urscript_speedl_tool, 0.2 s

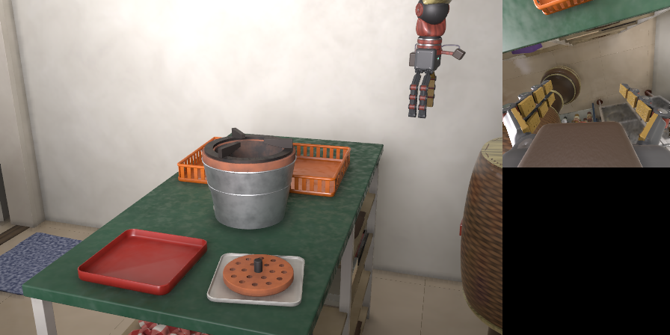R 476 367 1498, 0 100 0, 50 0 87, 132. Base. Camera 611, -1 33 94, 100 2 0

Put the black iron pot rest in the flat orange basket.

speedl(in_tool([-0.002, 0.000, 0.000, 0.00, 0.00, 0.00]), a=5)
rq_move(0)
set_base([0.170, 0.009, 0.00])
